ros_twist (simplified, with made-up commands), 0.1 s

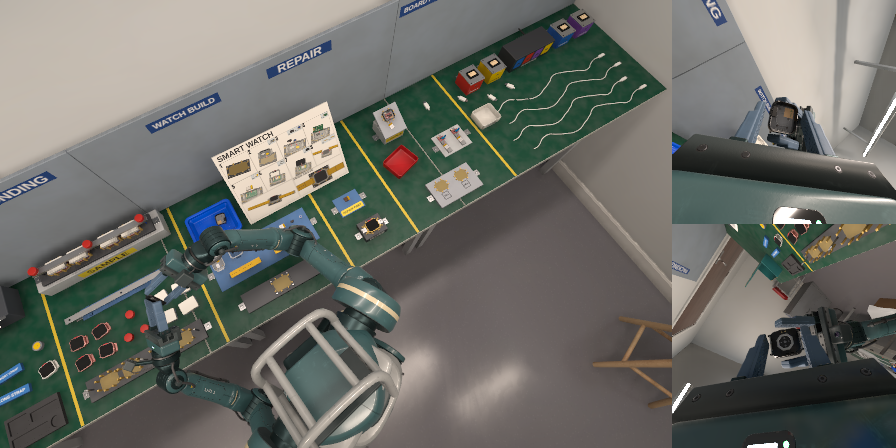R 524 42 1189, 34 88 -33, -67 -1 -74, 45. L 520 69 1191, 57 -67 48, -73 -14 67, 51. Base. Camera 33 -58 2159, 19 -29 -94, -86 -50 -2

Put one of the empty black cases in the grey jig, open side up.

right_twist: {linear: {x: 0.000, y: 0.000, z: 0.000}, angular: {x: 0.00, y: 0.00, z: 0.00}}
right_gripper: {position: 0.042}
left_twist: {linear: {x: 0.000, y: 0.000, z: 0.000}, angular: {x: 0.00, y: 0.00, z: 0.00}}
left_gripper: {position: 0.049}
cmd_vel: {linear: {x: 0.000, y: 0.000}, angular: {z: 0.00}}
